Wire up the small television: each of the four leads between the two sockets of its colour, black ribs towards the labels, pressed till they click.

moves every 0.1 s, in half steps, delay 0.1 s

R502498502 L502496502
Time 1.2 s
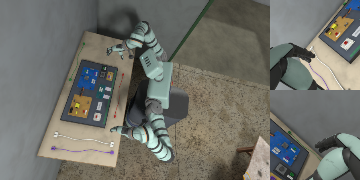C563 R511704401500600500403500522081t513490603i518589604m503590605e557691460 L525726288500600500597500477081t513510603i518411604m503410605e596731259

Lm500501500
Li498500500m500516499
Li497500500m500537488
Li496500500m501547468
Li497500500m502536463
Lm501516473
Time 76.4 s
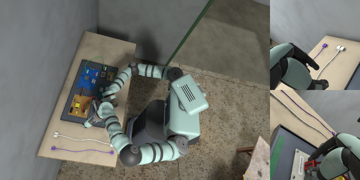C563 R489775323486599496445489417000t507530603i516549605m506538552e547738405 L474748305469593521555500584014t513480604i513442605m505464562e531678255

R498512502496488501500
R498512502496490501500
R500512502
hold
hold
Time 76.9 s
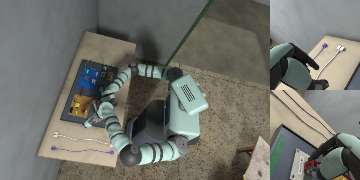C563 R489775323486599496450490414000t508530603i516548605m506538552e547738405 L474748305469593521555500584014t513480604i513442605m505464562e531678255

R500504500
R502498500
R502498500t506514495i500486494m500500502
R502496500t505501500i498499499m500499505
R511488504t505492501i498508501m500497507
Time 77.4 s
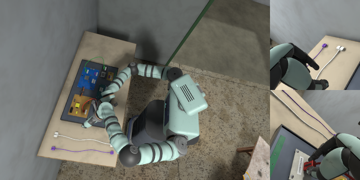C563 R489775323487599496450490414001t508529604i514549605m506537553e547737405 L474749305469593521555500584014t513480604i513442605m505464562e531678255

R520474511t506491501i499510501m500498506
R526448520i499508500m499501506
R529426532t501496500i499505499
R523410541i500501500m500501501
R511400545i500499500m500500501
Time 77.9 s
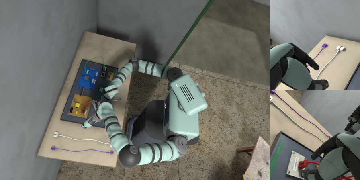C563 R495762328487599496450490414015t513520604i513560605m505537562e548733411 L474748305469593521555500583014t513480604i513442605m505464562e531678255

R501398546
R495400547
R492402548e505438521
R487404547
R488418538
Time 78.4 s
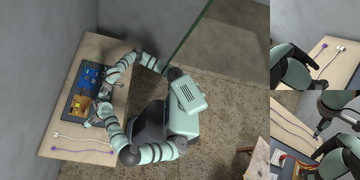C563 R493735341487599496450490414015t513520604i513559605m505536563e550717420 L474748305469593521555500584014t513480604i513442605m505464562e531678255

R491436530
R493458519
R496474511
R499486506
hold
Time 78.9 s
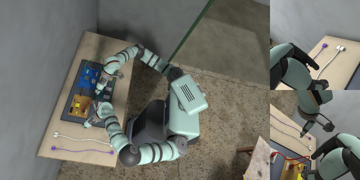C563 R491723347487599496450490414015t513520604i513559605m505536563e551708422 L474749305469593521555500584014t513480604i513442605m505464562e531678255

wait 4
R504498497
hold
R502498498
hold
hold
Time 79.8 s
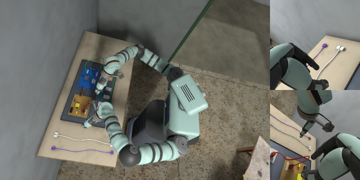C563 R491723347487599496450490414015t513520604i513559605m505536563e551708422 L474748305469593521555500584014t513480604i513442605m505464562e531678255

hold
B502506500
B507517500
B511529499
B515539499
B518547499
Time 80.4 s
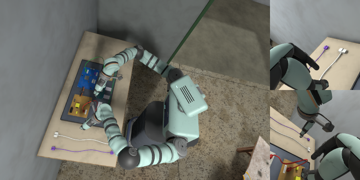C563 R488723343487599496450490414015t513520604i513559605m505536563e547708415 L471748300469593520555501583014t513480604i513442605m505464562e528678249

B521554499
B522557499
B522557499
B522556499
B521553499
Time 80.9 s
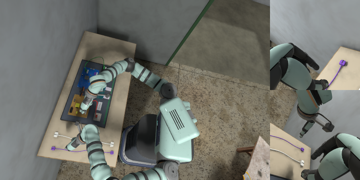C563 R472723314487599497449490414015t513520604i513559605m505536563e532708388 L455749272469593521555500583014t513480604i513442605m505464562e512678222

B518546499
B514537499
B510527499
B506516500
hold
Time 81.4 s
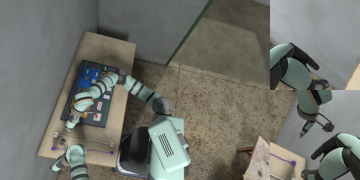C563 R460723293487599497449491415015t513520604i513559605m505536563e521708367 L443749251469593521556499583014t513480604i513442605m505464562e500678200

hold
hold
hold
hold
hold
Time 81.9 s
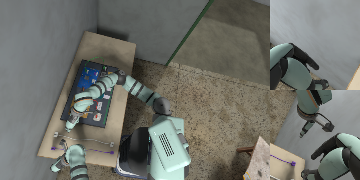C563 R460723292487599496449490415015t513520604i513559605m505536563e520708366 L442748250469593521556500583014t513480604i513442605m505464562e499678199

hold
hold
R502496500t500498500i500502500 L517496503t500501500i500498500
R497498496t500497500 L533500507504502499500t500503500i500497500
R492500491 L550502508514504496500i500497500
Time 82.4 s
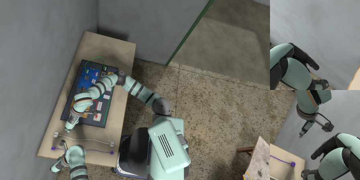C563 R459723291487599496449490415015t513520604i513559605m505536563e520708365 L443749250469593521556500583014t513480604i513442605m505464562e500678199

R488500488 L562504508523506492500
R488502486 L558506505538510486500
R488506486 L547508503549514480500
R486510486 L536506498553512477500
R488512488 L532506497554510473500
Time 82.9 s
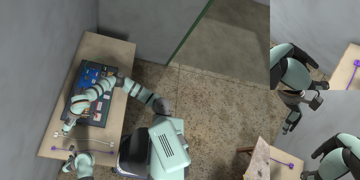C563 R456724289487599497449490415019t513517604i513561605m505536563e518708362 L458750253481586548561472574019t513482604i513439605m505464562e502682183

R491514491 L528504500554510471500
R493514493500502502500 L526502500552508469500
R495516493 L524502500551504465500
R495516495503500504500 L520502501551502463500
R495518495503502504500 L518502501549500464500
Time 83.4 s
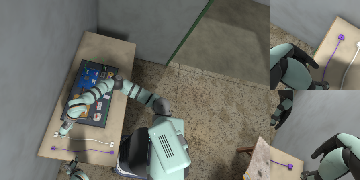C563 R453729286486599497448490415019t513517604i513561605m505536563e516710359 L466751254505554584550426545019t513482604i513439605m505464562e509694164

R497518494503502504500 L516500501549498462500
R499518496503500506500 L514500502548496460500
R500518498503500506500 L514500502546496460500
R500518500503500506500 L517500503542494459500
R502520500503498506500 L517500505542492457500
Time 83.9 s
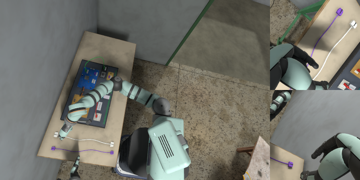C563 R451735284482598500448491415019t513517604i513561605m505536563e516713358 L470751254515509599517402506019t513482604i513439605m505464562e514708156

R504520499503496508500 L515500508539490455500
R504518499504496510500 L513498506537488454500
R502518500503496508500 L515498508535488454500
R504516499503496508500 L515498508535486454500e514550498
R504516497503496508500 L515498508533486452500
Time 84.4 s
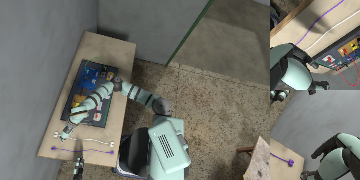C563 R451741284475597503451490413019t513517604i513561605m505536563e516717359 L473750256500469595475408470019t513482604i513439605m505464562e517724154

R502516498503494508500 L513498508531486451500
R502514498503494508500 L513498508528484449500
R502514498504494510500 L515496508526484449500
R499514496504494510500 L516496510524484450500
R499514494503494508500 L516496510522484448500
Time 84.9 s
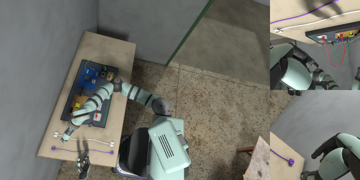C563 R450746283468595504457489410019t513517604i513561605m505536563e517720359 L475749257466452581445441442019t513482604i513439605m505464562e523736152

R497512494503492508500 L516494510520484448500
R497512494503492508500 L513494508520482446500
R497512492503494508500 L513496508517482445500
R495512493503494508500 L516494510515484445500
R495512493503492508500 L516494510513486445500
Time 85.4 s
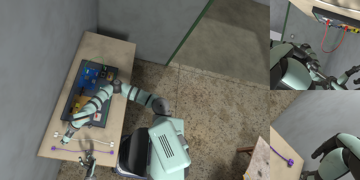C563 R449750281461592505463490407019t513517604i513561605m505536563e517723358 L477749259431465564437485424019t513482604i513439605m505464562e531747151

R492514491503492508500 L515494508511486445500
R492512491503492506500 L515494508507486444500
R492512491503492506500 L515496508507486442500
R491512491503494508500 L516496510505488442500
R491512491503494508500 L516496510503488443500e517548532
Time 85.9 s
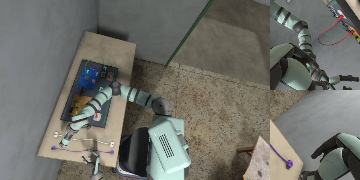C563 R446754278456589505471491405019t513517604i513561605m505536563e516725355 L480749260415499552449521417019t513482604i513439605m505464562e540757153

R491512491503492506500 L515498508501490443500e510544535
R491512491503492506500 L515500506501492443500e495528531
R491512491503494504500 L515500506499492441500
R489512492503494504500 L515502508496494440500
R489510492503494506500 L517504507494496440500
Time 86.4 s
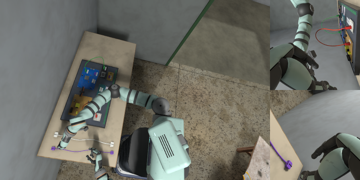C563 R442759275450587504478492403019t513517604i513561605m505536563e515727351 L485751262425549544480546414019t513482604i513439605m505464562e540766161

R491510491503494506500 L519504505495498442500
R491512491503494504500 L519506505493500442500
R491514491502494502500 L519508505492502440500
R491512493502494502500 L521510505492504440500e456456501
R491512493503494504500 L521514505490506441500e460462504
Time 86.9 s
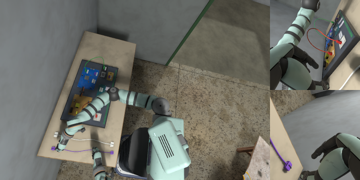C563 R438763273447585504484494401019t513517604i513561605m505536563e514729347 L490755263463584539508544411019t513482604i513439605m505464562e528757162

R493514493505494503500 L523516506488510441500e463464508
R493514495504494501500 L525518506488512441500
R493514495502494502500 L525522506489514443500
R493516497502496502500 L527526506487518443500
R493516497502496500500 L527528506487520445500
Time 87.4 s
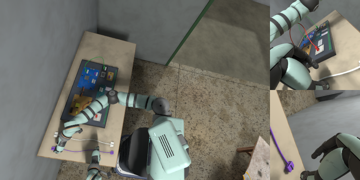C563 R435768271446584503490497401019t513517604i513561605m505536563e513730342 L498761264518594530519526405019t513482604i513439605m505464562e518748164

R494518499504496499500 L528530508487522447500
R496516501 L530534507486524450500
R498516500502498500500 L530538507486526454500
R498514500 L527542506488524461500
R498512500 L525542504489522469500
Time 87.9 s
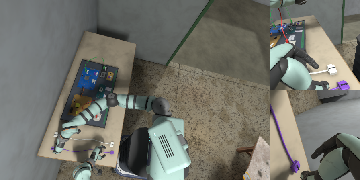C563 R433773270446584504493500400019t513517604i513561605m505536563e512732338 L507771265565575509506506400019t513482604i513439605m505464562e511748174

R500508500 L521534503493516481500
R502504500 L515522504496508490500
L509510503497504496500
hold
L502498500500500500500
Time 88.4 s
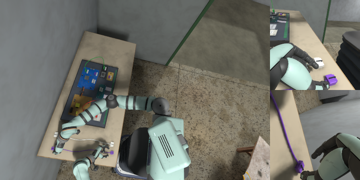C563 R432776270446584504493500400019t513517604i513561605m505536563e513733337 L512779265578563495494500400019t513482604i513439605m505464562e510752180

hold
hold
L502496502
R505496503
R505494503
hold
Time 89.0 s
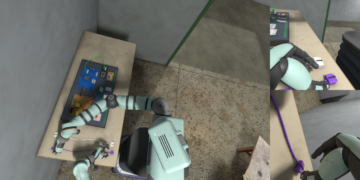C563 R432776270446584504493500400019t513517604i513561605m505536563e513733337 L512779265578563495494500400019t513482604i513439605m505464562e510752180

L502496502
hold
hold
R498510498 L510506500
R493522497500498502500 L518514499
R491524497 L522516497500498500500
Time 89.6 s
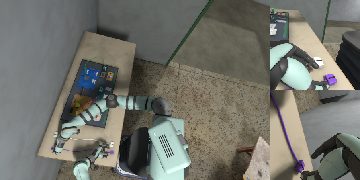C563 R432777270446584504493500400019t513517604i513561605m505536563e513734336 L512779265578563495494500400019t513482604i513439605m505464562e510752180

R491522497t500503500i500498500 L522514497t500498500i500502500
R493518497t500506499i500495499m500500499 L518512499t500495500i500505499
R496512501t500502500i500498500 L514506500t500498500i500502500
R498504502t500505499i500495499 L510504500t500495499i500505499
R500502502t501509498i501491498m500500498 Lt500501500i500499500
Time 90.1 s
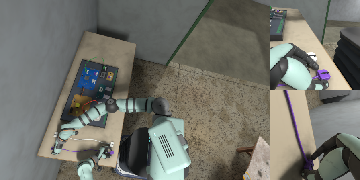C563 R429783269445584503494500400013t513521604i513558605m505536562e513736330 L517784264578563496494500400014t513479604i513442605m505464562e513755178

Rm500500497 L504502501498500500500
Ri501493499 Lt499502501
Rt500498501i500500501m500500497 Lt498502501
Rt500499501i500498500 Lt499498500i500502500
Rt501508498i502490497 Lt500488497i501512497m500500498
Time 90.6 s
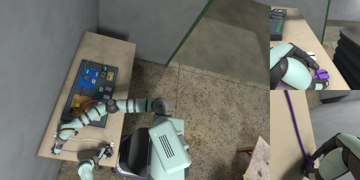C563 R429783269445584503494500400008t513525603i513555605m505536559e513736330 L517784264578563496494500400013t514479604i513442605m505464562e513755178

R501500504t502519494i503481493m500501498 L502500500t501478493i503521493m501500497
Rt503524491i504476490m500500498 Lt501474490i503525490
R501500504t503522491m500500498 Lm500500497
Rt503523490i504475489m500500498
Lt501476490i500523490m500500497
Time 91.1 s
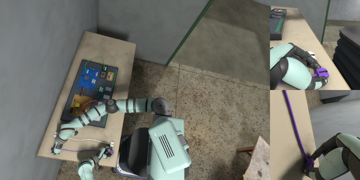C563 R428783269445583503494500400005t513527603i514554604m505537555e513736329 L517784264578563495494500400006t515474604i517447604m506464559e513755178

Rt503522491m500501498
hold
Lt502477490m500500497
R503500504 L500498502
R503490504 L500488500
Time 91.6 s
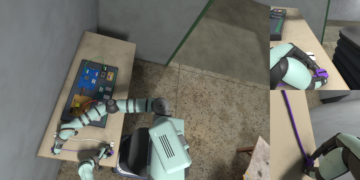C563 R428783269445583503494500400006t513527603i514554604m505538553e513736329 L518784264578563495494500400006t514474604i513447604m506464555e513755178

R505476503 L500476500
R504452501t503520492i502478491 L500454502t501483494i503517494m500499499
R506434501t503513496i501486495m500500499 L500434502t501491497i502509497
R508418501t502508498i497489497 L502418502t501490497i502511497m500499499e481468497
R508406501t505508498 L500408502t501487496i502514495
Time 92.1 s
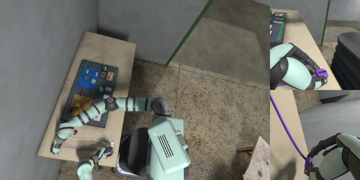C563 R428775269445584503494500400005t511527603i521553605m505538553e512732333 L517775264578563495495500400007t514474604i513446605m505463553e511750177

R506396501t505510497i498490497 L500398502t501484495i503517494
R504392501 L498392500t501481493i503519492
R506388501 L498390500t502479491i504521491
R506390501t500510497 L500390500t502476490i504523490
R506394501 L500394502
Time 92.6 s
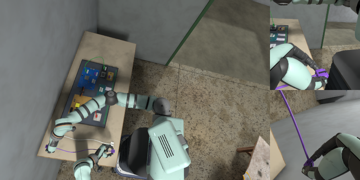C563 R429747269445584504494500400007t516526604i513554605m505537552e509716336 L516747264577563495495499400007t514474604i513447604m505463552e504736176

R506402501 L500404502
R506416501 L500416502e486470516
R504430501 L500430502e489510530
R504448501t499510497 L502448502e490532538
R504466501 L502468500e493532532
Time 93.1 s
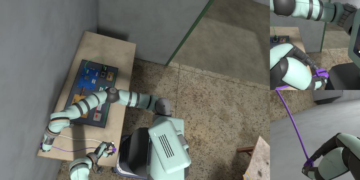C563 R430722269445584503494500400007t515526604i513554605m505537552e509702334 L516723264577563495495499400007t514474604i513447604m505463552e499726180

R502482502 L500484500e497518519
L502494502t501480492i504520492
Lt500487496i502513496
Lt500491497i502509497
R504496501
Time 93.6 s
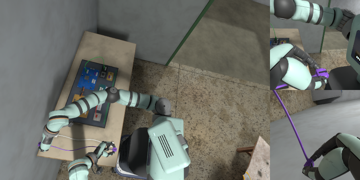C563 R430718269445584503494500400007t514526604i513554605m505537552e509699333 L516719264578563496495499400007t514474604i515447605m505463552e499730184

Li501510497
Rt499510497
hold
hold
B499498500
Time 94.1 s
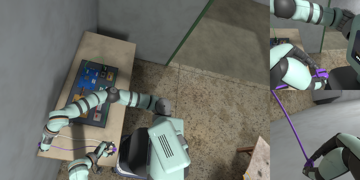C563 R430718269445584503494500400007t514526604i513554605m505537552e509699333 L516719264578563496495499400007t513474604i513446605m505463552e499730184

B495491500
B490482501
B485472501
L510496511 B481464500
R510494511498500500500 B477456500
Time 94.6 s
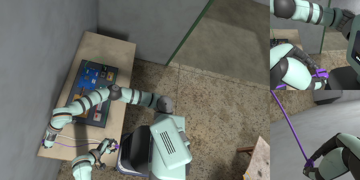C563 R434718274445584504494501400007t513526604i513554605m505537552e514699341 L520719270578563496495500400007t513474604i513446605m505463552e504730191

R505498503 B473450501
B471446501
B470444501
B469443501
B469444501
